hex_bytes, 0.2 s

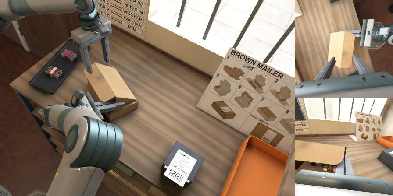R -30 797 494, 78 40 48, 52 1 -85, 2. L -120 673 587, 7 99 -10, -68 -3 -73, 72. Base. Camera 888, 8 83 55, 100 -10 0

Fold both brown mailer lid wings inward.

800800800800800800FFF99D8058F9724728993772800800800
